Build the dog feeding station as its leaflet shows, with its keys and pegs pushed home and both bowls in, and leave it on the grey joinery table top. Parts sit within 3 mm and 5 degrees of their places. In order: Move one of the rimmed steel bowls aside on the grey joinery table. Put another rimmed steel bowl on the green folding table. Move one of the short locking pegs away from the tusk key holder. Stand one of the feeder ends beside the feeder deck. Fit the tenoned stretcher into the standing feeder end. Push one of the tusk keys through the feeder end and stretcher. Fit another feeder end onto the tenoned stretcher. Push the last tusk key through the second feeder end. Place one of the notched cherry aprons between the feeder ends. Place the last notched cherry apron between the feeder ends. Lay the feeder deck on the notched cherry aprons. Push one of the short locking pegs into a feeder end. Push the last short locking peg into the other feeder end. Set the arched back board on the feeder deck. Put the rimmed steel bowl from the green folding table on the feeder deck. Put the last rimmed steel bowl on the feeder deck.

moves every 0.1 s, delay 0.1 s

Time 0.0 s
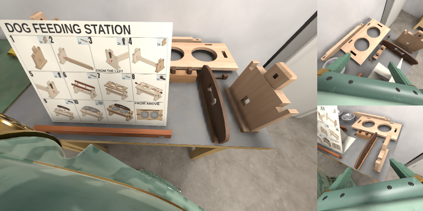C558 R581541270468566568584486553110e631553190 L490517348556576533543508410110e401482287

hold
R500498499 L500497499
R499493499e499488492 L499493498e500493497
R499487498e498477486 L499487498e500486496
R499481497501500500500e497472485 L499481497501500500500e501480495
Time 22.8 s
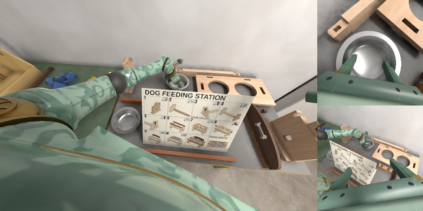C558 R591542291468566569584486552110e635547200 L538640385545587521541501409075e461579325

hold
L500498499
L499497499
L499498500
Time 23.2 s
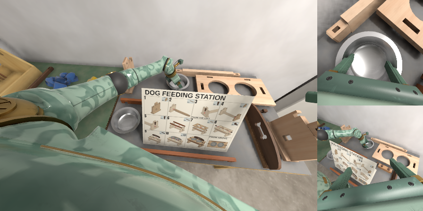C558 R591542291468566569584486552110e635547200 L539640385545587521541501409090e462579325

hold
hold
hold
hold
L500494500500500500503
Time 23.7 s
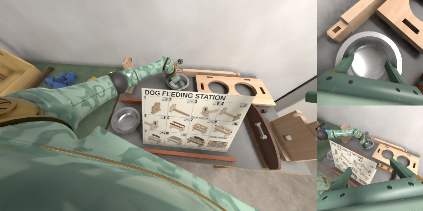C558 R591542291468566568584486553110e635547200 L539640385545587521541501409090e462579325

L500489499
L500482499
L499478500
L500479500e495495503
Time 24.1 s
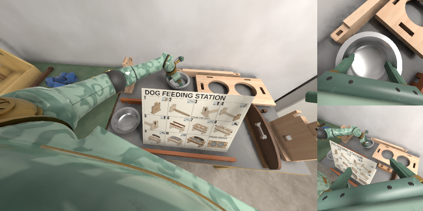C558 R591542291468566569584486553110e635547200 L539634385545587521541501409088e460577326

L500484500e497497502
L500489499e498498501
L500494500
hold
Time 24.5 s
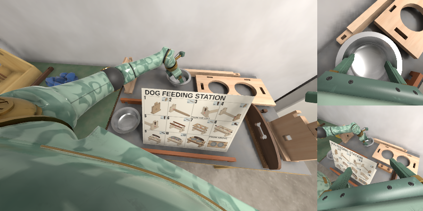C558 R591542291468566568584486553110e635547200 L539628385545587521541501409088e458576327

hold
L500485499
L500472499
L499474500
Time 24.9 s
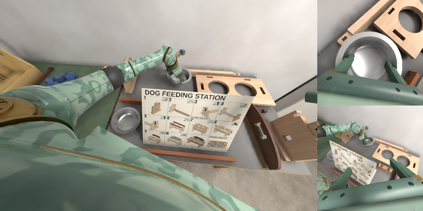C558 R591543291468566568584486553110e635547200 L539624385545587521541501409088e458575328

L499484500
hold
L500497499
L500499499
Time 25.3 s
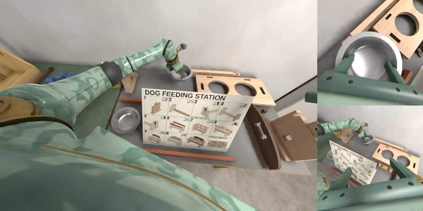C558 R591543291468566568584486553110e635547200 L539618385545587521541501409088e456571330

hold
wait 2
B500499501
B500498503
B501496505
